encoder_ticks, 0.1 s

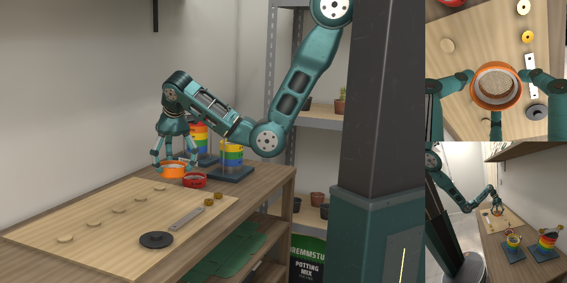R joints -47 17 107 -34 -99 -132, 401 254 131, 0 1 -100, -97 24 0, 75, tips 0 -46 152, 40 23 152, -40 23 152. Torso joints 787. Base. Camera -692 769 509, 83 -49 -25, -50 -86 2
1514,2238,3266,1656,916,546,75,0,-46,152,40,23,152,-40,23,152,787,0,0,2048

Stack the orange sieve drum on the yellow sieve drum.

1590,2256,3329,1665,869,464,60,0,-34,150,24,14,148,-24,14,148,787,0,0,2048
